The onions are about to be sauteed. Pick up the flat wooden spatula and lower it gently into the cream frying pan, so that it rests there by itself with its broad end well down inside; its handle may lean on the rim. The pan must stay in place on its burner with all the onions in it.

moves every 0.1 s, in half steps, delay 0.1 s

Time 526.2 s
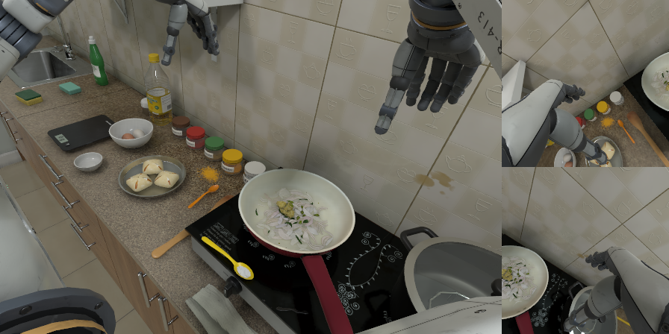C538 R554544340500600501569499572096t515488623i521606624m504606625r487607622l472604602e549529263 L472550402500600500431500428096t515512623i521394624m504394625r487393622l472396602e401541379

hold
Lm500502500
Li498500500m500519499r500511501l500502501
Li496500500m500544485r500542494l502524507
Li495500500m501554462r502563467l506554496
Lm502539457r503549448l507560468
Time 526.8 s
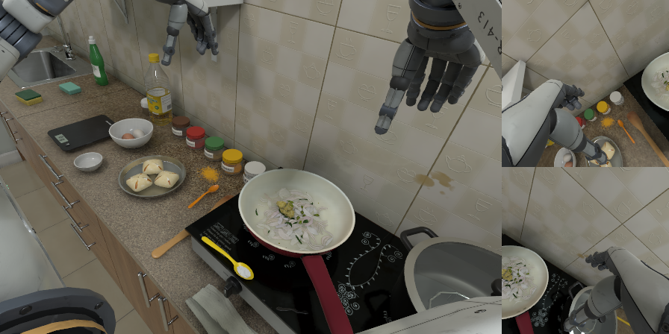C538 R554544340500600501569499572096t515488623i521606624m504606625r487607622l472604602e549529263 L472550402500600500431500428085t515512623i518395624m504430616r487425619l473413608e401541379

Li498500500m502516470r502521458l505537455
Lm501504488l501510466
Lm500501494
Lt500499500i500501500m500500496r500499495l500499494
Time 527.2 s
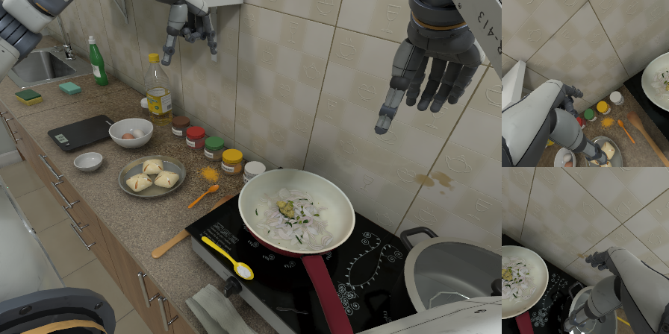C538 R554544340501600501569499572096t515488623i521606624m504606625r487607622l472604602e549529263 L472550402500600500431500428072t515512623i515395624m506456578r490460570l478462564e401541379

L497516495500508500500t500488501i500511501
L489540486500520500500t500485501i500513501l501499498
L482560478500530500500t500487498i500515494
L480570474500534500500t500489492i500514486
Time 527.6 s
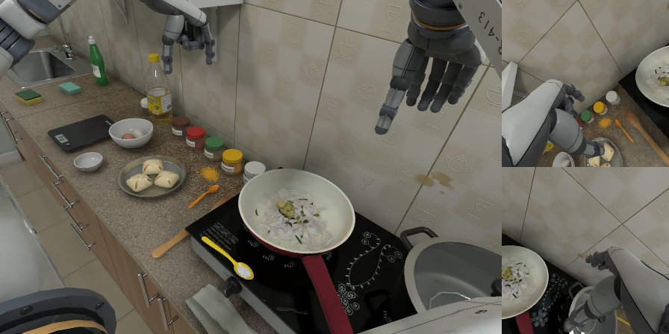C538 R554544340500600501569499572096t515488623i521606624m504606625r487607622l472604602e549529263 L471556400500600501424500435053t515499624i515407625m506456575r490459566l479461560e397543379

L480572474500536500500t501488484i501513484
L480572474498536499500t501490485i501510489
L480574474498536499500t500489491i500503496
L480574474500536500500t499496496i500503499
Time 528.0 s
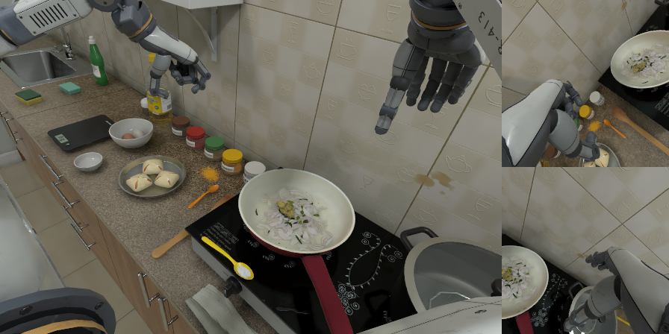C538 R554544340500600501569499572096t515488623i521606624m504606625r487607622l472604602e549529263 L467572394500600501409500458029t517485608i516425608m506456575r490459566l479461560e385548373

L480574474500538500500t500496499i500503500
L482572475500536500500t500499499i500503499m500500499
L482574475500536500500t501493499i501507498m500500497r500500498l500500498
L482574475500536500500t500499500i500503500m500500499r500501500l500500499
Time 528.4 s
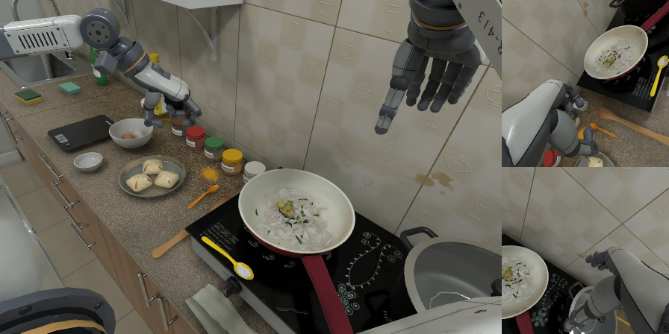C538 R554544340500600501569499572096t515488623i521606624m504606625r487607622l472604602e549529263 L463588388500600501401500485023t516479606i517428607m506456574r490459566l479461559e376548368

L482576478500538500500t501495499i501506499m500500498r500500498l500500498
L485578477500538500500t500502500i499497501m500500502r500500501l500500501
L486578479500536500500
L488576480500536500500t500503501
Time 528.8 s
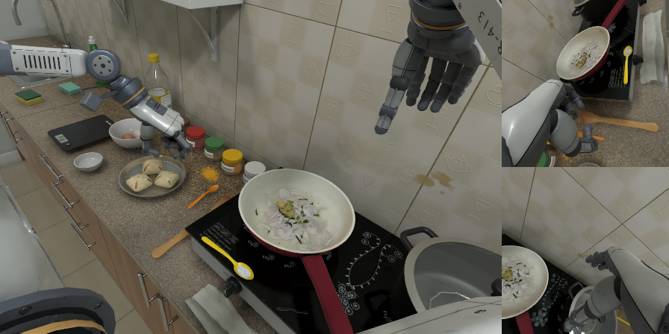C538 R554544340501600501569499572096t515488623i521606624m504606625r487607622l472604602e549529263 L459605383500600500401500513018t517477606i517431607m506456573r490460565l479461559e374548366

L490576481500538500500
L491578482500538500500i500499500
L493578484500538500500
L494578485500536500500e533532517
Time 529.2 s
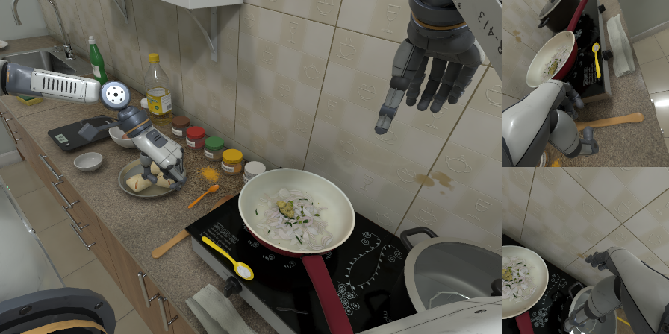C538 R554544340501600501569499572096t515488623i521606624m504606625r487607622l472604602e549529263 L457622379500600500408500540022t517478606i517428607m506456575r490460566l478461559e377554368

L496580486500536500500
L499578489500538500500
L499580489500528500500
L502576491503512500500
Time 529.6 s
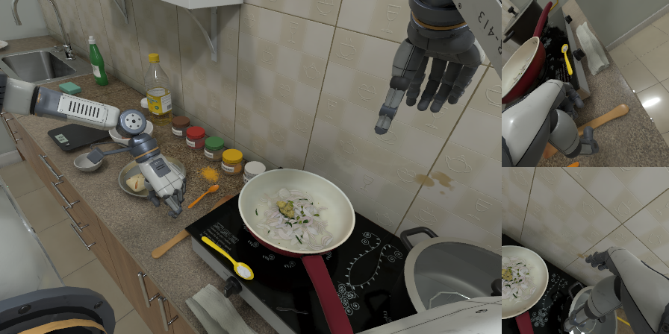C538 R554544340501600501569499572096t515488623i521606624m504606625r487607622l472604602e549529263 L456640376500600499422501563022t517478606i517427607m506456575r490460566l478461559e385562371

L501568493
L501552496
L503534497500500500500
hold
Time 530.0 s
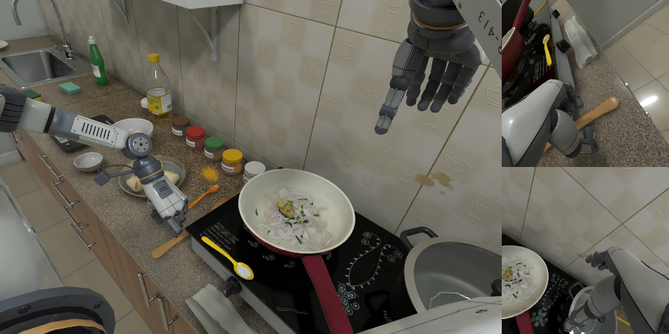C538 R554544340501600501569499572096t515488623i521606624m504606625r487607622l472604602e549529263 L457653375500600500424500565022t517478606i517427607m506456575r490460566l478461559e390570371

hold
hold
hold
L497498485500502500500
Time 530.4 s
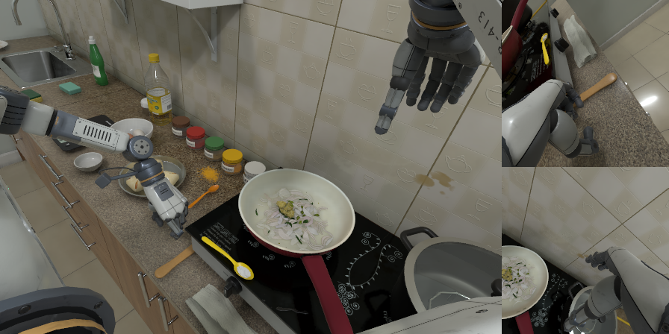C538 R554544340501600501569499572096t515488623i521606624m504606625r487607622l472604602e549529263 L457654375500600500424500565022t517478606i517427607m506456575r490460566l478461559e391571371

L492496468
L492496462500502500500
L494496467500504500500
L497498482
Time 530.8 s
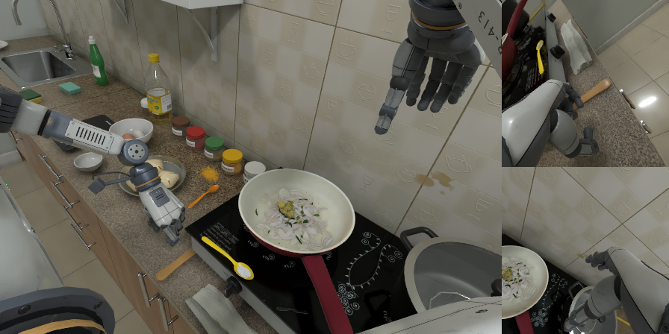C538 R554544340501600501569499572096t515488623i521606624m504606625r487607622l472604602e549529263 L456653369500600500425500567022t517478606i517427607m506456575r490460566l478461559e388570370

L499500494
hold
hold
L493498487t498510506i498489508
L487498474t499514514i498481518
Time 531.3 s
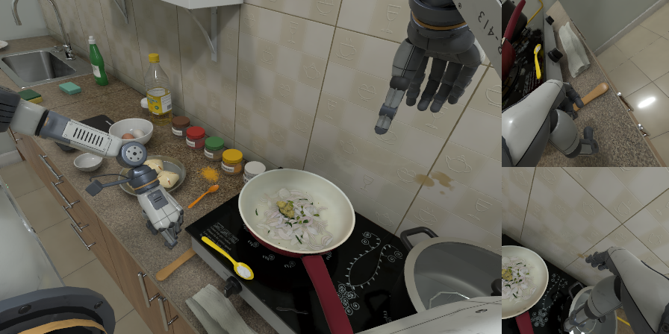C538 R554544340501600501569499572096t515488623i521606624m504606625r487607622l472604602e549529263 L455653367500600500426500567022t517479607i517427608m506456575r490460566l478461559e388569370

L488498467500498500500t500517516i499485515
L495496465t501510510
L503496464i500499501
L512496466i500499500e503494505
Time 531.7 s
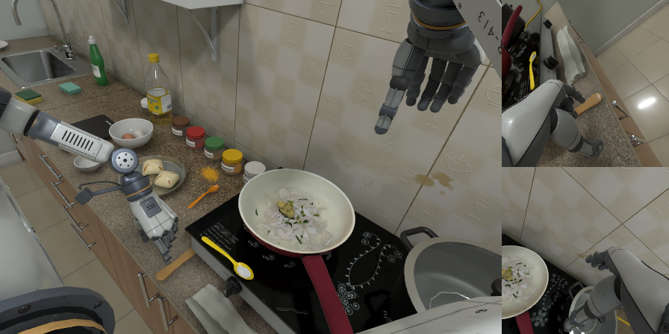C538 R554544340501600501569499572096t515488623i521606624m504606625r487607622l472604602e549529263 L453652360500600500425500567049t516497624i515409625m506456575r490460566l478461559e385567369

L517498473498498499500t500502500
L518498481t498502500
L509506489500500500500
L503514497
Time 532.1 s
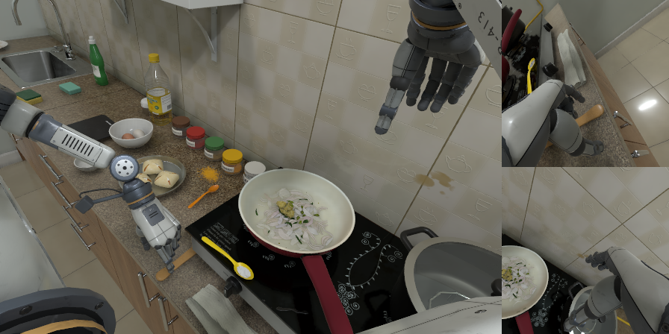C538 R554544340501600501569499572096t515488623i521606624m504606625r487607622l472604602e549529263 L457652354500600500425500566051t516498624i515408625m506456575r490460566l478461559e386567370

L500518500
L500518500
L500522500
L498522499
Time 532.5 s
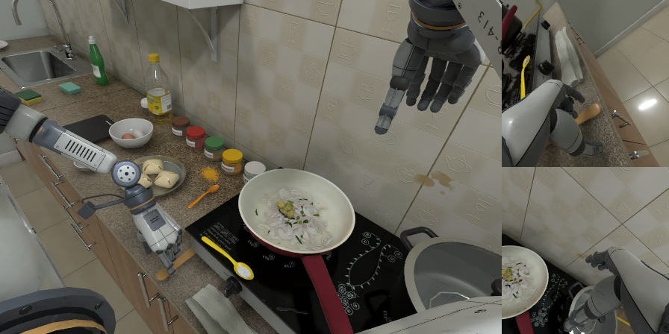C538 R554544340501600501569499572096t515488623i521606624m504606625r487607622l472604602e549529263 L457656354500600500425500566052t515499624i515408625m506456575r490460566l478461559e387570370

L492514506500502500500
L486504514500504500500
L478502524500508500500
L472502529500510500500
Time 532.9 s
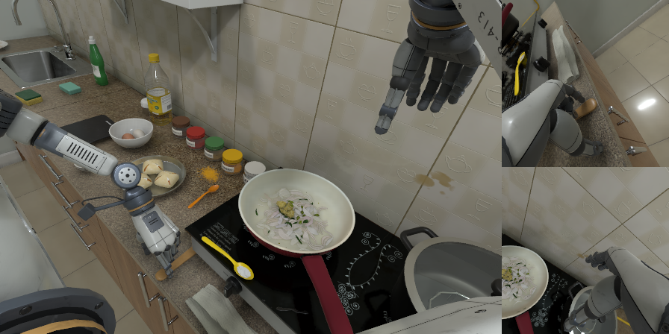C538 R554544340501600501569499572096t515488623i521606624m504606625r487607622l472604602e549529263 L455659356500600500426500568052t515499624i515408625m506456575r490460566l478461559e388571369

L472500531500510500500
L475500531500510500500
L479500529500510500500
L479500529500510500500
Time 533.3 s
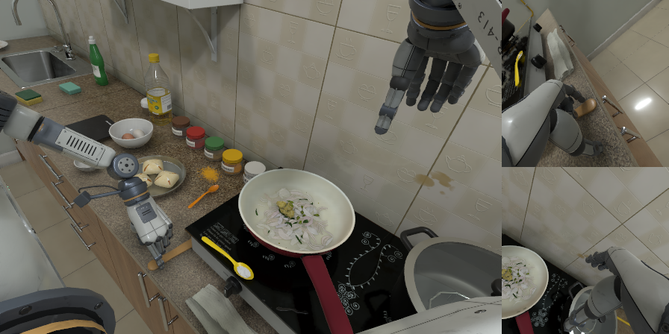C538 R554544340501600501569499572096t515488623i521606624m504606625r487607622l472604602e549529263 L449659363501600500432501573052t515499624i515408625m506456575r490460566l478461559e386570369

L479500532502512501500
L479502532502512501500
L482502532500510500500
L486498530500508500500
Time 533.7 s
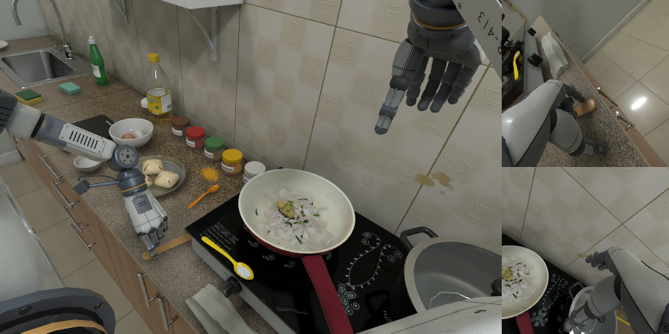C538 R554544340501600501569499572096t515488623i521606624m504606625r487607622l472604602e549529263 L444659369500600500438500579052t515499624i515408625m506456575r490460566l478461559e386570369

L493486518500506500500
L499476504
L499468502
L499468502
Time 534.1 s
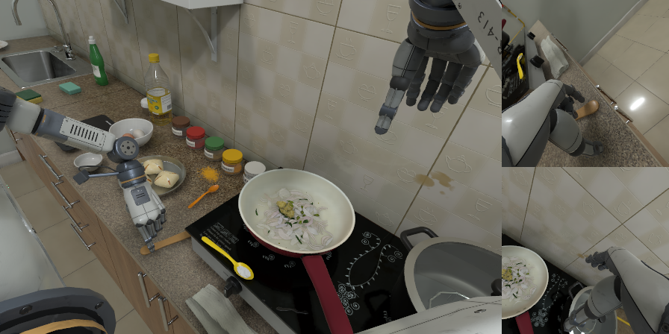C538 R554544340501600501569499572096t515488623i521606624m504606625r487607622l472604602e549529263 L443655373501600500441500581052t515499624i515408625m506456575r490460566l478461559e386569369

L499480502
hold
hold
hold
L511502499500504500500t501494497i500509491
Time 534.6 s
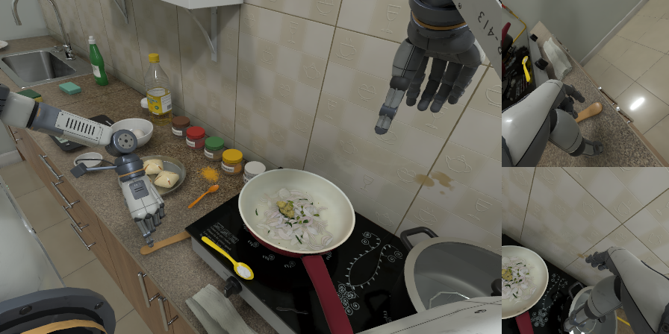C538 R554544340501600501569499572096t515488623i521606624m504606625r487607622l472604602e549529263 L443652373501600500441500581052t515499624i515408625m506456575r490460566l478461559e384566369

L521502496500508500500t501488489i501514482
L527502496500510500500t501487483i501511484
L525504497502510501500t500491486i501508492
L528504497500510500500t500493493i501503499
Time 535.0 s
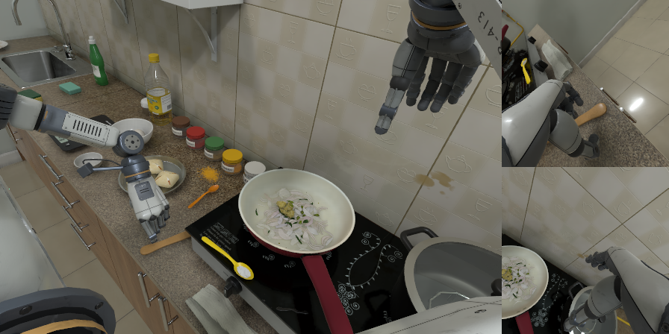C538 R554544340501600501569499572096t515488623i521606624m504606625r487607622l472604602e549529263 L446652372500600500445500584032t516486614i516422609m506456575r490460566l478461559e387568370

L527504496500510500500t500498498i501504500
L525504497500510500500t500498499i500501499
L523504498500508500500t500495498i500505498m500500498r500500498l500500499e526506509
L514502499t500499499i500502499m500500499r500500499l501500500
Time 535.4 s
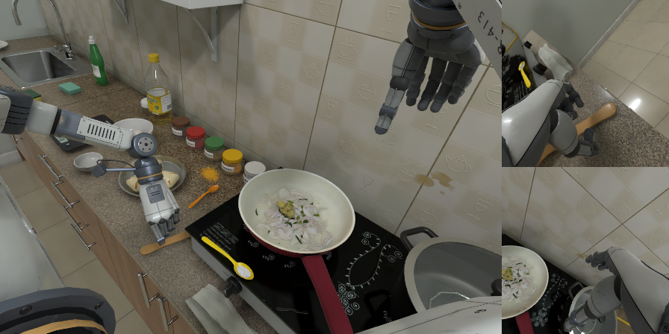C538 R554544340501600501569499572096t515488623i521606624m504606625r487607622l472604602e549529263 L452653372500600500452500588024t516481607i517427608m506456575r490460566l478461559e393572372

Lt501496499i501506499m500500498r500500498l501500499
L500500500t500501501i500500501m500500501r500500501l500500501
Li499497501l500500501
L500502500i499496501
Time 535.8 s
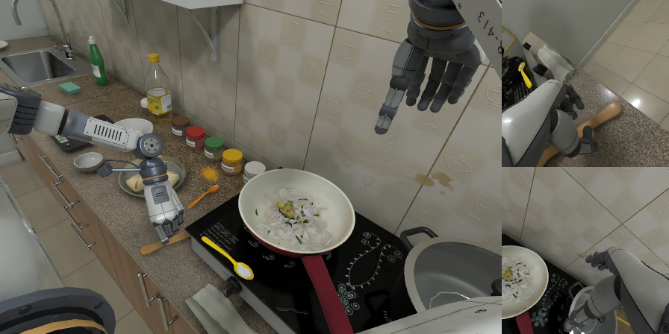C538 R554544340501600501569499572096t515488623i521606624m504606625r487607622l472604602e549529263 L454653372500600500453500589019t517477606i517432606m506456573r490460565l479461559e395572372

L500512497500494500500
L501524493500490500500
L501528493500492500500
L500528497
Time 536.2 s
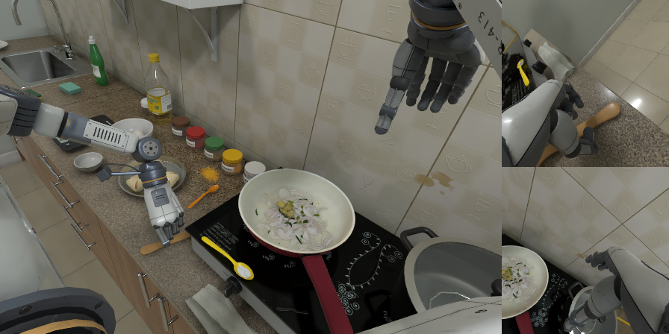C538 R554544340501600501569499572096t515488623i521606624m504606625r487607622l472604602e549529263 L454656371500600500450500587022t516479606i517428607m506456574r490460566l479461560e395573372

L500526500
L500524500
L500522500
L501518498
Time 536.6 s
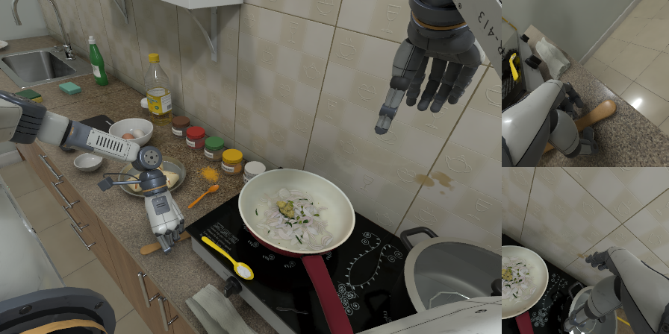C538 R554544340501600501569499572096t515488623i521606624m504606625r487607622l472604602e549529263 L454662371500600500449500586022t516479606i517428607m506456574r490460566l479461560e397576371

L500510500
hold
hold
Lt501495500i500504501
hold
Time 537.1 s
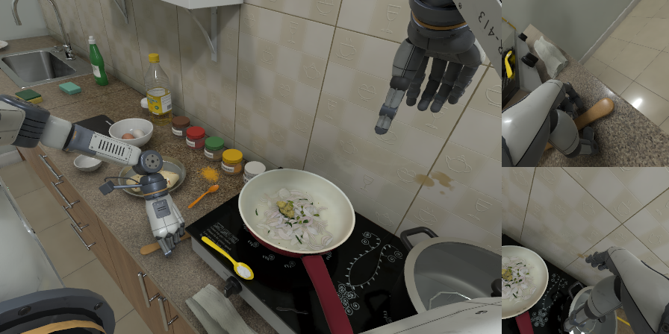C538 R554544340501600501569499572096t515488623i521606624m504606625r487607622l472604602e549529263 L454664371500600500449500586022t516479606i517428607m506456574r490460566l479461560e398577371

Li501505500
Li501505500
Lt500499500i500505500
Lt500503500i500504500
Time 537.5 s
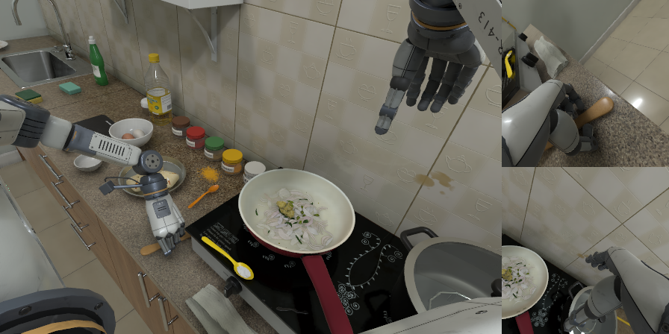C538 R554544340501600501569499572096t515488623i521606624m504606625r487607622l472604602e549529263 L454664371500600500449500586015t517474606i518433607m506456574r490460566l479461560e398577371

Li501504500
Li501504500
Li500504501
Li500504501
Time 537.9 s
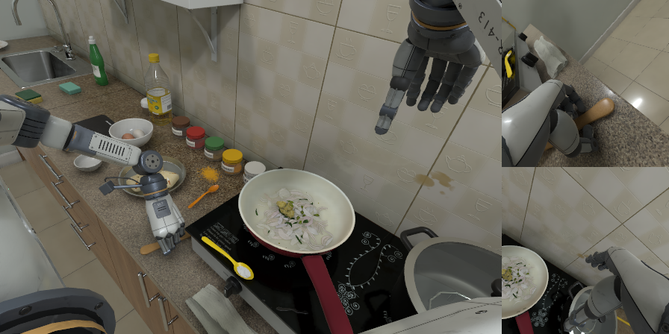C538 R554544340500600501569499572096t515488623i521606624m504606625r487607622l472604602e549529263 L454664371500600500449500586015t517476606i518438607m506456574r490460566l479461560e398577371

Lt500498500i500501500
Lt500495499i500502498m500500498r500500498l500500498
L499500502m500500497r500500497
L500492500t500496499i500504499m500500497r500500497l501500497
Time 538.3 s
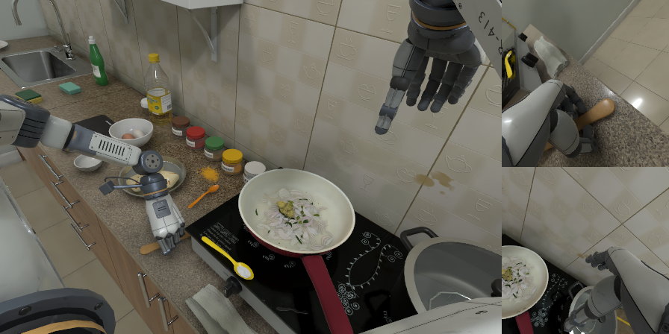C538 R554544340501600501569499572096t515488623i521606624m504606625r487607622l472604602e549529263 L454664371500600500449500586013t517475606i518439607m506456574r490460565l479461559e398577371

L496486505m500500497r500500497
L490484518i501506498m500500497r500500497l501499498
L483476525t500497498i501507497m500500497l500500498
L480460525t500496498m500500497r500499497l500500498
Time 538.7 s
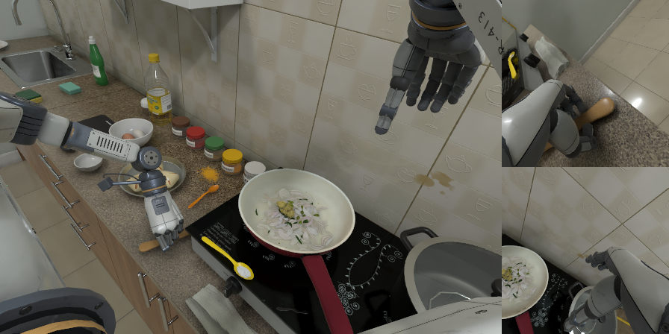C538 R554544340500600501569499572096t515488623i521606624m504606625r487607622l472604602e549529263 L453661372500600500449500586011t517473607i518438608m506456569r490460562l479461556e397576371

L480444522t500495497i502508496m500500497l500500498
L477438522
L483430517m500500497r500499498l500499498
L497416507
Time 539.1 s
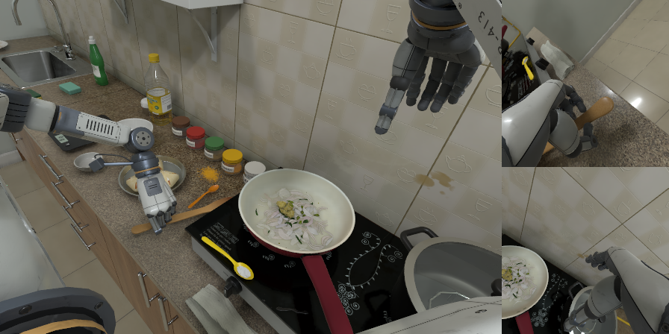C538 R554544340500600501569499572096t515488623i521606624m504606625r487607622l472604602e549529263 L448650377500600500449500586011t518473607i518438608m506456566r490459559l479460553e391569372

L508406499
L514404496m500499499r499499498l500499499
L521404494
L528406491e504474508
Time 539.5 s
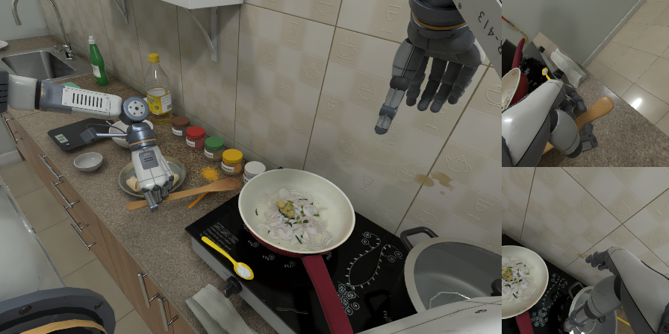C538 R554544340500600501569499572096t515488623i521606624m504606625r487607622l472604602e549529263 L449630378500600500449500586011t518473607i519438608m506456563r490458557l478459552e386561372

L530414491e508478509
L529428490e511484509
L522450492500502500500
L511478496
